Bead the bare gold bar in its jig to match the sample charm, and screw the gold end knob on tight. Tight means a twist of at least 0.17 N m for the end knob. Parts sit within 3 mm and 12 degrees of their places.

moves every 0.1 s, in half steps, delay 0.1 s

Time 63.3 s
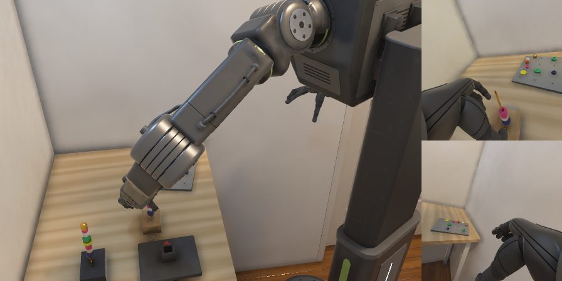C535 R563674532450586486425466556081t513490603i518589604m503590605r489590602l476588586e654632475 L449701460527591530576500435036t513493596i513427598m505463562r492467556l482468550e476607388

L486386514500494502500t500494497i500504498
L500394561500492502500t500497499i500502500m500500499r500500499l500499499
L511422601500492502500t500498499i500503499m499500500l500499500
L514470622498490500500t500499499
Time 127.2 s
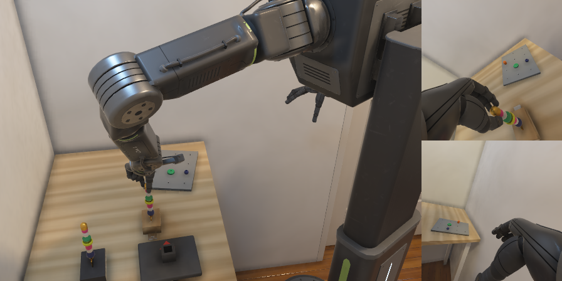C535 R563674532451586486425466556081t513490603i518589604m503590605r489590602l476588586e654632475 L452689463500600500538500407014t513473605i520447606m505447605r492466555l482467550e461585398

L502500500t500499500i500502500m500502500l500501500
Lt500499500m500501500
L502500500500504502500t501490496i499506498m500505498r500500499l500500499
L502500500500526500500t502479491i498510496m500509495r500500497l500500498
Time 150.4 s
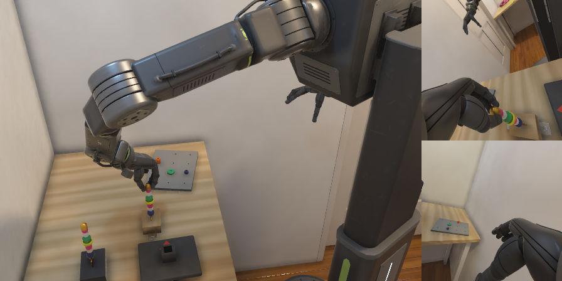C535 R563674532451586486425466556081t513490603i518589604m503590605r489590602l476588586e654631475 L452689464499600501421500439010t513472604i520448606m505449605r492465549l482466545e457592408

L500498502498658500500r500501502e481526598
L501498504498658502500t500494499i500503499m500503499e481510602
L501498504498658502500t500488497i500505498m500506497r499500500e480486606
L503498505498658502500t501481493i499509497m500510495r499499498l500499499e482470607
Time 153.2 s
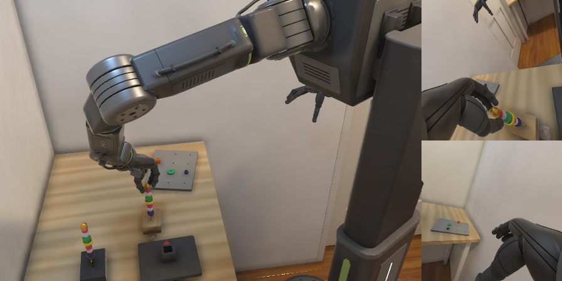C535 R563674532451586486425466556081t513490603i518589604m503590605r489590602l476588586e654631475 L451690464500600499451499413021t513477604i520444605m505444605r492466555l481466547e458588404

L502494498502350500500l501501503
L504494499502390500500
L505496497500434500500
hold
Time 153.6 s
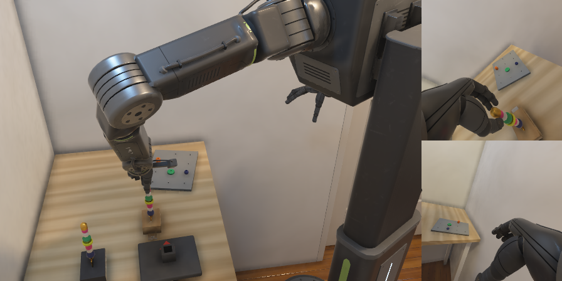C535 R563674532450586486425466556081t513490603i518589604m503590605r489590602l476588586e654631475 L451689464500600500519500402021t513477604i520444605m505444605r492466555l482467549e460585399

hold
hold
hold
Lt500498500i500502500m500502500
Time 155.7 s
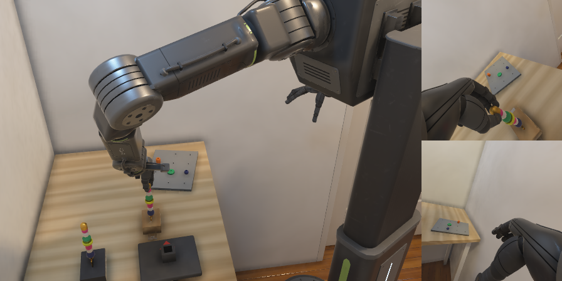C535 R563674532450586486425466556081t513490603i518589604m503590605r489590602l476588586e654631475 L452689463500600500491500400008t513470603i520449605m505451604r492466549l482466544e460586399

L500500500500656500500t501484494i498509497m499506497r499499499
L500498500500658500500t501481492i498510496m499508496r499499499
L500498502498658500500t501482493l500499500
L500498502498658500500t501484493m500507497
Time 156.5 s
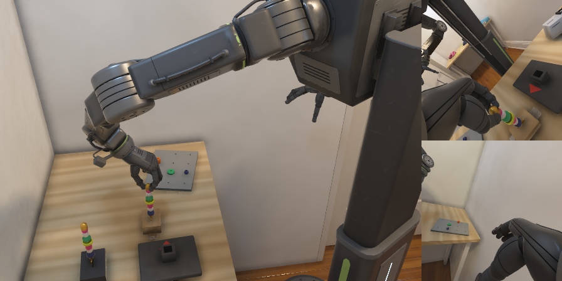C535 R563674533451586486425466556081t513490603i518589604m503590605r489590602l476588586e654631475 L452690464500600501401500514007t513470603i520449604m505451604r491464547l482465543e454597421

L500498502498636502500t501486495i499509497m500506498
L498498502498590502500i499508497m500505498
Lt501488495
Lt500489496i499507498m500504498
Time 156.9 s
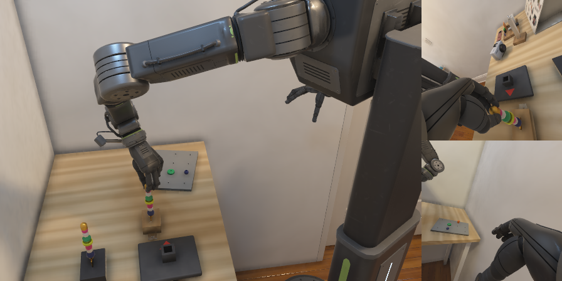C535 R563674533451586486425466556081t513490603i518589604m503590605r489590602l476588586e654631475 L451690464500600501436500577007t513470603i520449605m505451604r491464547l482464543e452594434

L502498498t500490496
Lt500488496
Lm500505498
Lt501488496
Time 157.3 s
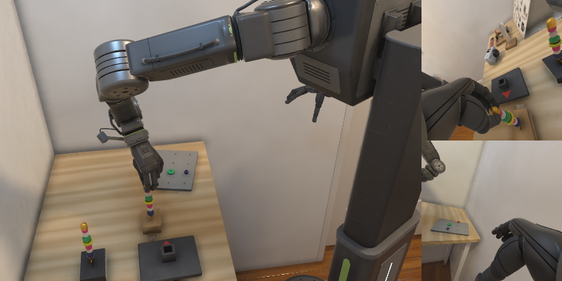C535 R563674533451586486425466556081t513490603i518589604m503590605r489590602l476588586e654631475 L451689464500600500442500582007t512470603i520450605m505451604r491464547l482464543e452593435

hold
Lt501489496m500504498
hold
L504498499t501490497i498506498
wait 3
Lt501492497i500505498m500503499
L502496498500494500500t500497499i500502499m500501499
L502496498500454500500t500501500i500499500m500499500
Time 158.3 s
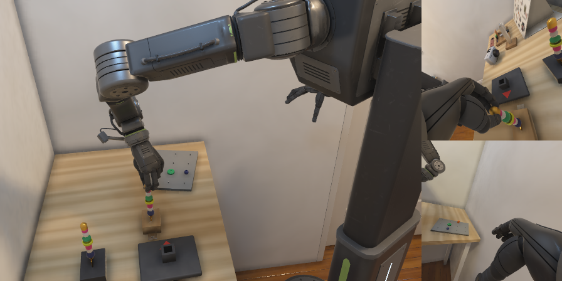C535 R563674533451586486425466556081t513490603i518589604m503590605r489590602l476588586e654631475 L452689464500600500442500582008t512470604i520449605m505451604r491464547l482464543e452593435

L500496498500410500500t500501500i499498500m500499500e502500466
L500498498500372500500t500502500i499498500m500498500
L500498498500352500500t500502500i500498500m500498500
L498498498500344500500t500502500i500498500m500497500e510492415
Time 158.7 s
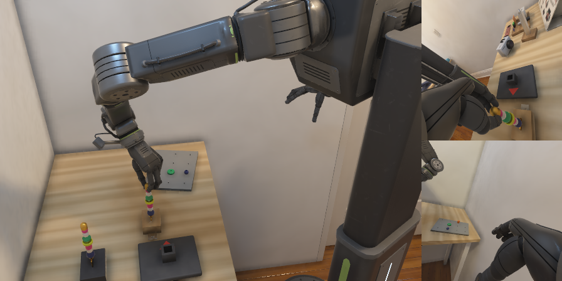C535 R563674533451586486425466556081t513490603i518589604m503590605r489590602l476588586e654631475 L452689464500600500418500557012t512473604i519447605m505449604r491464547l482464543e452593432

L499498496500340500500t500502500m500498500r500500501l500500501
L499498496502340500500t501502500
L501496496502340500500t501502500i500499500m500498500r500500503l501502504e521472398
L501496496502340498500t501502501m501498501r500502505l500501503
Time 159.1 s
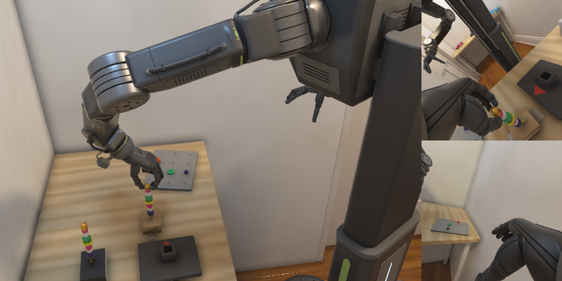C535 R563674533451586486425466556081t513490603i518589604m503590605r489590602l476588586e654631475 L452689464499600499402499480017t512475604i519445605m505446604r491464548l482464544e454592419

L501496496502340498500r500501503l501502503
L503498496502338500500r500502503l500501503
L503498494500340500500r500501503
L503496496502340500500
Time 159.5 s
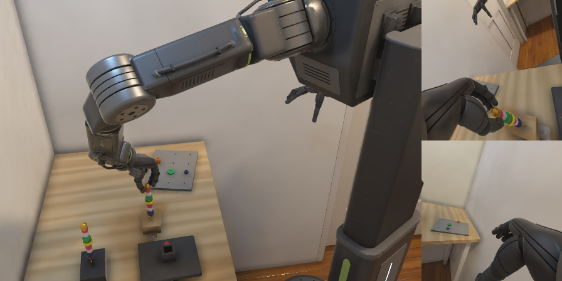C535 R563674532451586486425466556081t513490603i518589604m503590605r489590602l476588586e654632475 L452689464500600500449500414020t513477605i519445605m505444605r492466552l482467548e458588405

L505496497502348500500l500500501
L505494497502386500500r500500501
L503494496500430502500
hold
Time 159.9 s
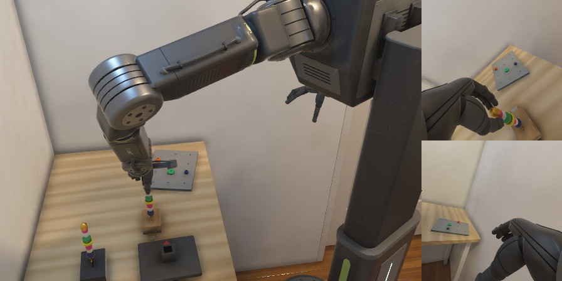C535 R563674532450586486425466556081t513490603i518589604m503590605r489590602l476588586e654632475 L452689463500600500525500403020t513477605i519444605m506444605r492466555l482467550e461585398

hold
L502500500
hold
hold
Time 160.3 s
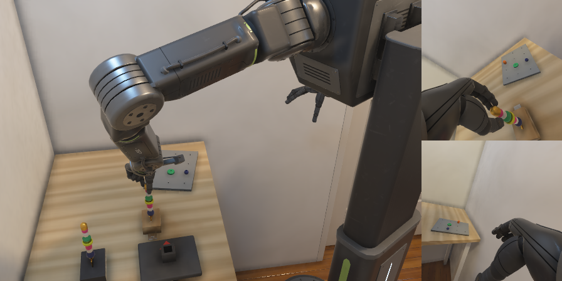C535 R563674532451586486425466556081t513490603i518589604m503590605r489590602l476588586e654632475 L452689463500600500538500407020t513477605i519444605m506444605r492466555l482467550e461585398

Lt500496500i501501501m500503500
Lt500495500i501503501m500505500
Li500504500
Lt500494498m500502499
L502500500t500499500i500502500m500501500
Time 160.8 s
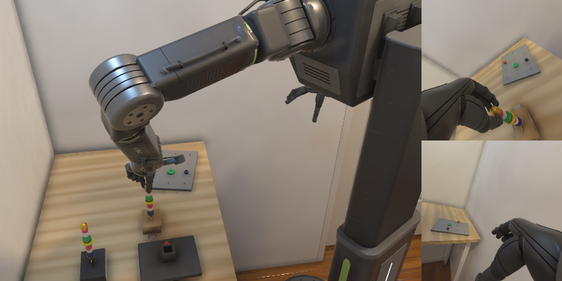C535 R563674532451586486425466556081t513490603i518589604m503590605r489590602l476588586e654632475 L452689463500600500538500407013t513473605i520447606m506448605r492466555l482467550e461585398

Li500502500
L502500500500504500500t500496499i500503499m500502499
L502500502500528500500t501490496i499504498m499504498r500500498l501500499
L502500502500556500500t501490497l501500498
L500498502500580500500t501493498r500500497
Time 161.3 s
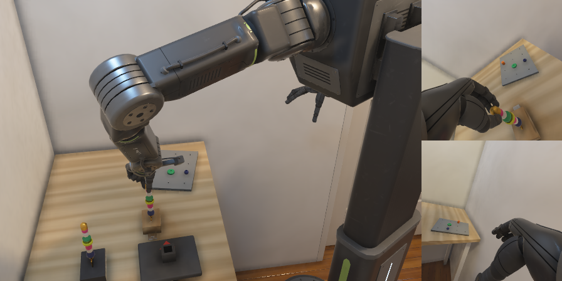C535 R563674532450586486425466556081t513490603i518589604m503590605r489590602l476588586e654632475 L452689463500600500535500406010t513471604i520448605m505449605r492466555l482467549e461585398

L500498500500602500500t501490497i499507498m500504499l500500498e498514510
L500500498500624500500t501486495i499509497m500505498r500500498l500500498
L501500496498642500500t500487495m500504498r500500498
L501500496498652500500t500488496i499508498r500500498l501499498
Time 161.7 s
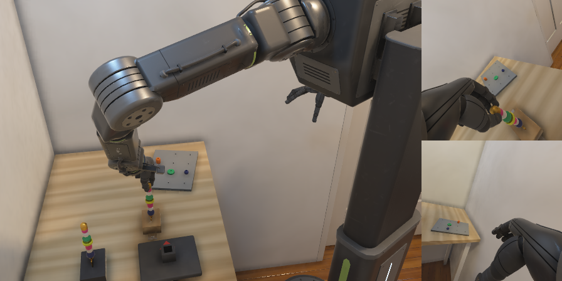C535 R563674532451586486425466556081t513490603i518589604m503590605r489590602l476588586e654631475 L452689464499600501479500402008t513470604i520448605m505451604r492467552l482467547e460586399

L500498498498656500500t500490497m500503499r500500498
L500498500498658500500i498507498r500500498l500500498
L500498500498658500500t500491497i499505498m500502499r500499498l500500498e476540595
L500498502498658500500t500493498i499504499m501501500
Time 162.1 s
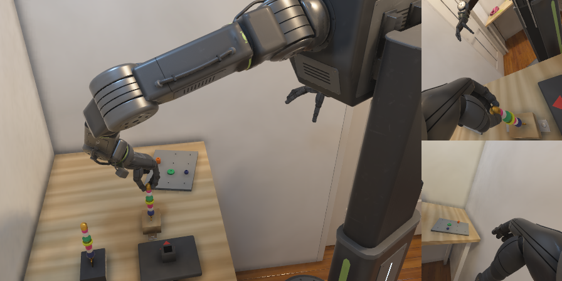C535 R563674532451586486425466556081t513490603i518589604m503590605r489590602l476588586e654631475 L452690463499600501414500449008t513470604i520448605m505451604r492467549l482466544e458593407

L500498502498658500500t500495498m501500500l500499499e479522602
L501500504498658500500i499504499r500499500l500499500e481506602
L501500504498660502500t500496499e478484610
L501498504498658502500t500495499l500500501e480470606
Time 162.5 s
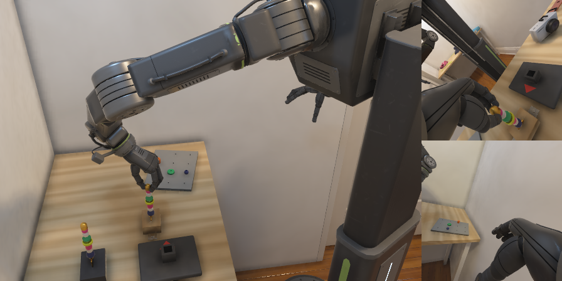C535 R563674533451586486425466556081t513490603i518589604m503590605r489590602l476588586e654631475 L452690464500600501404500528009t513471604i520448605m506450605r492465548l482465543e454597422

L500496502498626502500t500490497i499506498m500503499
L498496500498582502500r499499499
Lt500491497l500500499
Lt500492498m499502500
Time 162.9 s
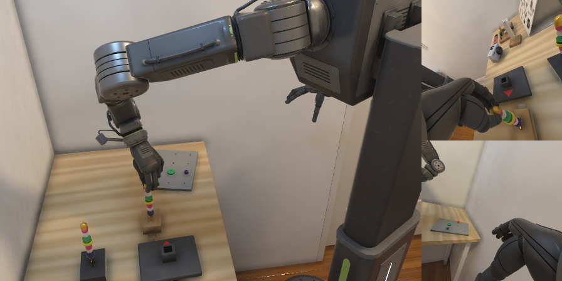C535 R563674533451586486425466556081t513490603i518589604m503590605r489590602l476588586e654631475 L452690464500600500439500579009t513470604i519448605m506450605r491464548l482465544e452594434

Lt500493498i500505499
Li500504499m500501500
Lt500495498
Lt500498499i499502499
L502498500500498500500t500501500i499500500m499500500
L502496498500466500500i500499500m500499500
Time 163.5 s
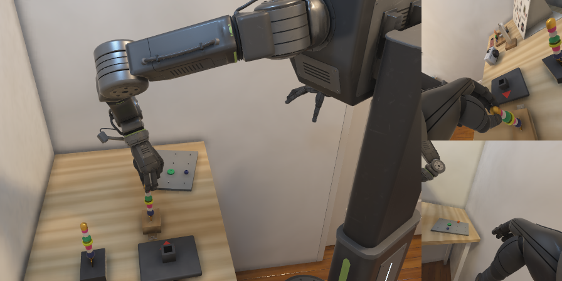C535 R563674533451586486425466556081t513490603i518589604m503590605r489590602l476588586e654631475 L451689464500600500443500582010t513471604i520448605m505450605r491464547l482465543e452593435

L502496498500422500500t500501500i500498500m500498500e500500474
L503498496500380500500t500502500i500497500m500497500
L500498498500356500500t500504500i500496500m500496500
L501498496500346500500i500498500
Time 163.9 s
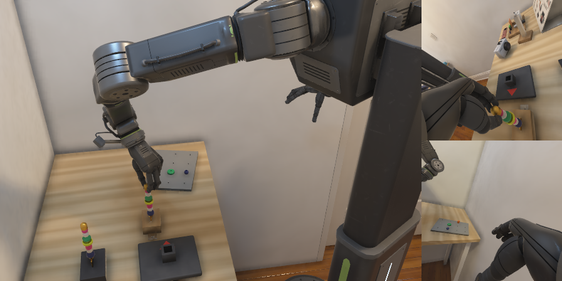C535 R563674533451586486425466556081t513490603i518589604m503590605r489590602l476588586e654631475 L452689464500600500421500562014t512473604i520446605m505448605r491464547l482465543e452593432

L498498498500342500500t500503500m500497500r500501502l500501502e511488411
L499498496502340500500r500501503l501501504
L500496498502340500500
L501496496502340500500r500501505l500500502
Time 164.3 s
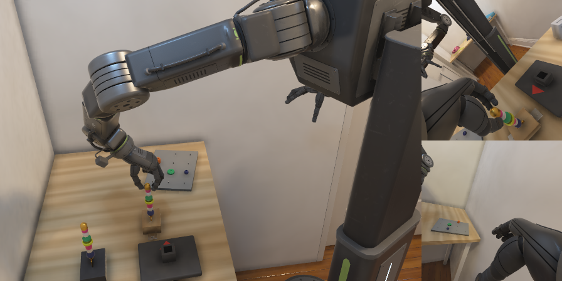C535 R563674532451586486425466556081t513490603i518589604m503590605r489590602l476588586e654632475 L452690464500600499401499486020t512477604i520444605m505444605r491465549l482466545e453592420

L501496496502340500500l500500501
L501496496502340500500r500501504l500500501
L503496496502340500500l500500501
L503496496502340500500l500500501
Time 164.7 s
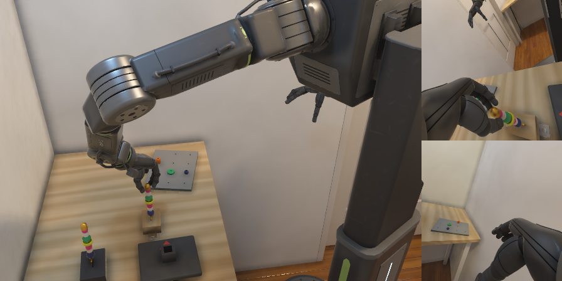C535 R563674532451586486425466556081t513490603i518589604m503590605r489590602l476588586e654632475 L452690464499600499444499417021t512477604i520444605m505444605r491466554l482467547e458588405

L502496498502342500500l500500501
L502494498502372500500
L505494497500416500500l501500501
hold
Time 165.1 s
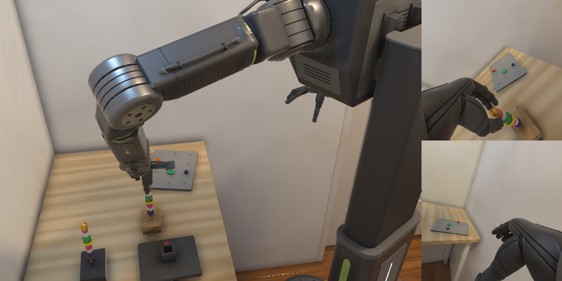C535 R563674532451586486425466556081t513490603i518589604m503590605r489590602l476588586e654632475 L452690464500600500520500402021t512477604i520444605m505444605r491467555l481467549e461585398

hold
hold
Ll500501501
Li500501500
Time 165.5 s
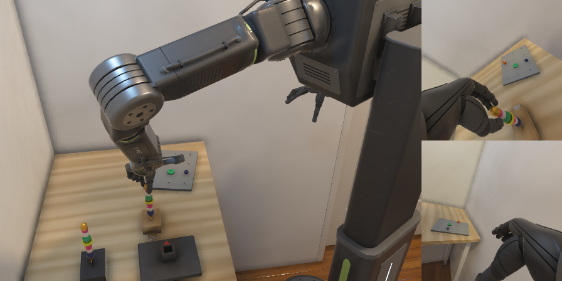C535 R563674532451586486425466556081t513490603i518589604m503590605r489590602l476588586e654632475 L452689463500600500538500407021t512477604i520444605m505444605r491467555l482467549e461585398

L502500502t500495500i500505500m500505500
hold
Li500504500m500505500
L502500500t501490497i499506498m500505498r500499499l500500499
Lt502480492i499510496m500509495r500500497l501500498
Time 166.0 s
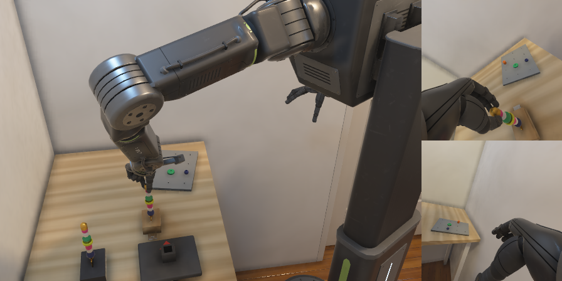C535 R563674532451586486425466556081t513490603i518589604m503590605r489590602l476588586e654632475 L452689463500600500538500407012t512473604i520448605m505448605r491467555l482468550e461585398

hold
Lt502484494m500507497l501499498
Lt502484494i498509497m499507497r500500498l501500498
L502498500500522500500t502485494i498508497r500500498
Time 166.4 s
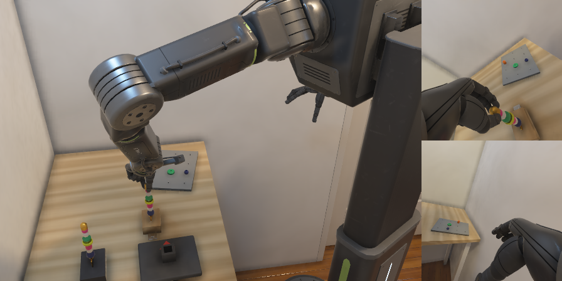C535 R563674532451586486425466556081t513490603i518589604m503590605r489590602l476588586e654632475 L452689463500600500538500407007t513470603i520450605m506450604r491467553l482467548e461585398

L500498502502554500500t502486495i498507498r500500498l500500498
L500500500500584500500t501489496m500505498r500500498l500500498
L500500498500612500500t500490496i499506498r500500498
L500500498498632502500t500491497m500504499r500499498l500499498
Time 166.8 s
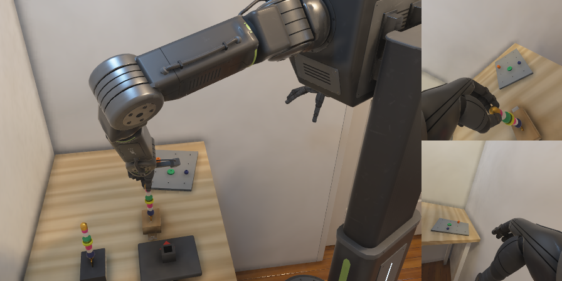C535 R563674532450586486425466556081t513490603i518589604m503590605r489590602l476588586e654632475 L452689464500600501519501402007t514470603i520450605m504450604r492467551l482467545e461585398

L500500498500646500500t500492497m500503499r500499498
L500498500500654500500t500491497
L498498500500658500500t499491497i499505498r500499499l500499499
L498498500498658500500
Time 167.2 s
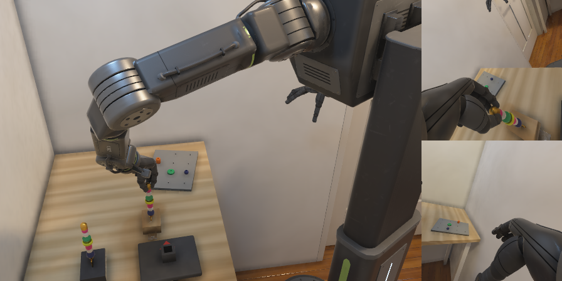C535 R563674532450586486425466556081t513490603i518589604m503590605r489590602l476588586e654632475 L452690464500600500449500414008t513470603i520450605m505450605r492466548l482466543e459589403

L498498500498658500500
L500498502498658500500t500489496i499507498m500505498r500499499l500499500
L502498502498660500500t500488496e484526597
L501498504498660502500e480506604
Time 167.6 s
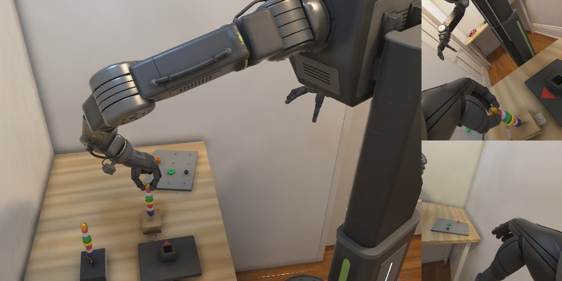C535 R563674532451586486425466556081t513490603i518589604m503590605r489590602l476588586e654632475 L452690463500600501402500479007t513470603i520450605m505450605r492465547l482465543e455595415

L501498504498660502500e480484608
L499498504498656502500t500490497i498506498e481470600
L500498502498622502500i498505498
L500498502498578500500t500491497m501504498
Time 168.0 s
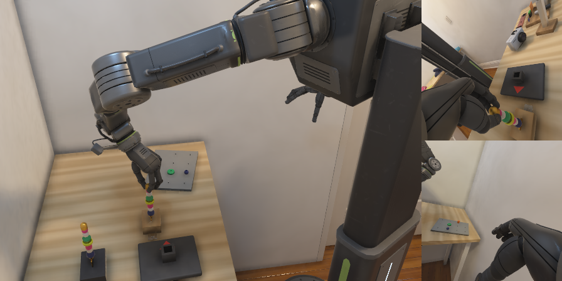C535 R563674533451586486425466556081t513490603i518589604m503590605r489590602l476588586e654631475 L452690464500600501419499558007t512470603i520451605m505450605r492464547l482465543e452595430

Lm501503499
hold
hold
hold
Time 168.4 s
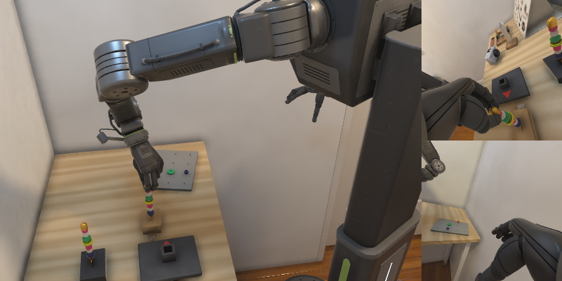C535 R563674533451586486425466556081t513490603i518589604m503590605r489590602l476588586e654632475 L451690464501600500442500582008t512471604i519450605m505450605r492464547l482465543e452593435

L502500498t500492498i500504499
L502500498500492502500t500497499i500502499m500501499
L502500498500454502500t500501500i499500500m500499500
L501502496500408502500t500501500i499499500m500499500
L501502496500372500500t500502500i500498500m500498500e505504446
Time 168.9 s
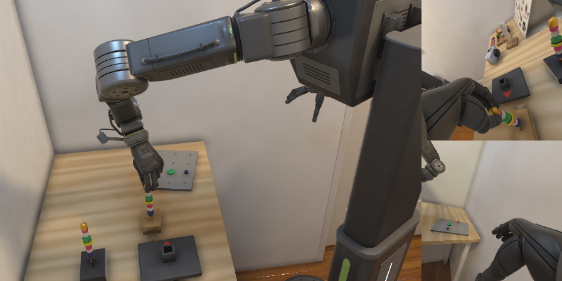C535 R563674533451586486425466556081t513490603i518589604m503590605r489590602l476588586e654632475 L451690464500600500441500581009t513471604i520450605m505449605r492464547l482465543e452593435

L501500496500352500500t500502500i500497500m500498500
L500498498502344500500t500503500i500496500m500497500
L501498496502340500500i500498500m500497500
L501498496502340500500t500503500i500498500m500497500r500502502l500500502e517476401
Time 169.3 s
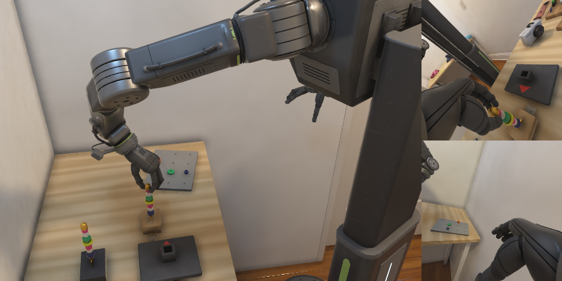C535 R563674533451586486425466556081t513490603i518589604m503590605r489590602l476588586e654632475 L452690464500600500402500521015t512474604i519446605m505446605r492464547l482465543e453594426

L501496496502340500500r500502505l500502504
L500496498502340498500r500501504l501502505
L502498498502340498500i500499500l500501503
L503498496502340498500r500500502
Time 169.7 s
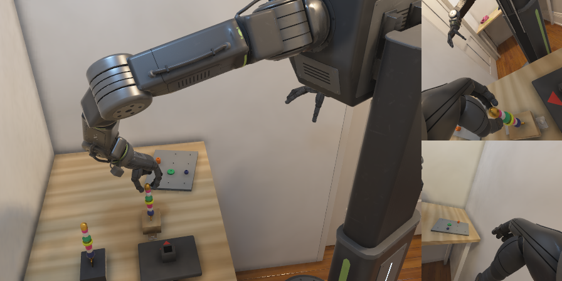C535 R563674532451586486425466556081t513490603i518589604m503590605r489590602l476588586e654631475 L452690464499600500413499451020t512477604i519444605m505444605r492466550l482466546e455590411

L503498496500340500500l500500501
L503496496500338500500r500500502
L502496498500346500500r500500502l500500501
L502494498502386502500l500500501
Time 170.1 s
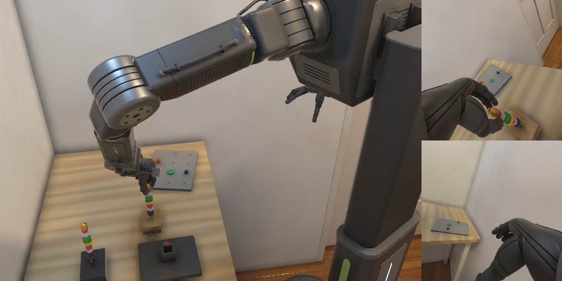C535 R563674532451586486425466556081t513490603i518589604m503590605r489590602l476588586e654631475 L452691464500600500488500401021t512477604i519444605m505444605r492466553l482467548e460587400

L502494498500432502500r500500502l501501501
Ll501501501
hold
L502498500500496500500
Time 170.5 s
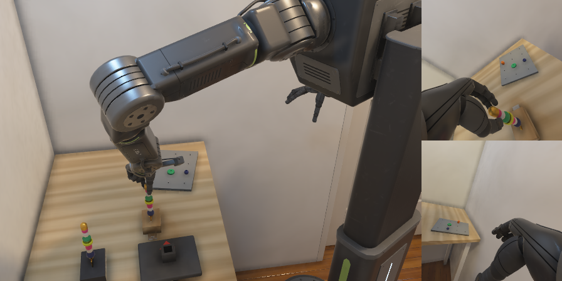C535 R563674532450586486425466556081t513490603i518589604m503590605r489590602l476588586e654631475 L452690463500600500536500407021t512477604i519444605m505444605r492466555l482467550e461586398

hold
hold
Lt500499500i501501500m500502500
L502500500t500496500i501504500m500504500
Lm500504500
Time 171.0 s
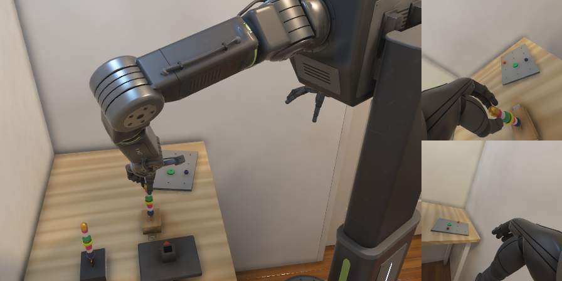C535 R563674532451586486425466556081t513490603i518589604m503590605r489590602l476588586e654631475 L452690463500600500538500407021t512477604i519444605m505444605r492466556l482467550e461586398

Li500504500m500504500
Lt500497500i500504500m500504500
Li500504500m500504500
Lt500501500i499500500m499500500
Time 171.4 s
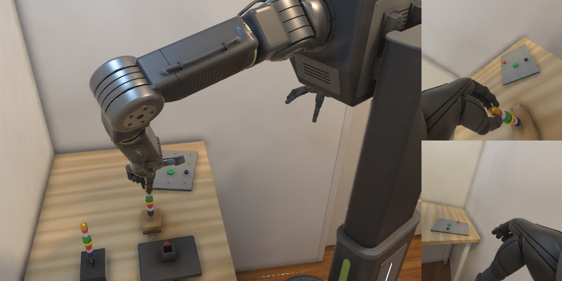C535 R563674532451586486425466556081t513490603i518589604m503590605r489590602l476588586e654631475 L452690463500600500538500407012t512473604i520449605m505449605r492466556l482467550e461586398

Lt501492498i499503499m500503498r500500499l500500499
Lt502483494i498507497m500507496r500500497l500500498
Lt503478491i498510496m500510495
L502498500500506500500r500500497l501500498
L502498502502534500500t502480492i498511496m499510496l501499498
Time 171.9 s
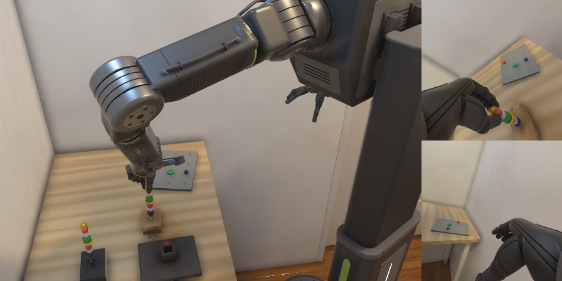C535 R563674532451586486425466556081t513490603i518589604m503590605r489590602l476588586e654631475 L452690463500600500538500407008t513471604i520450605m506450604r492466553l482467548e461586398

L502498502502566500500r500500498
L502498500500596500500r500500498l500500498
L501498496498622500500r500500498l500500498
L501498496498638500500
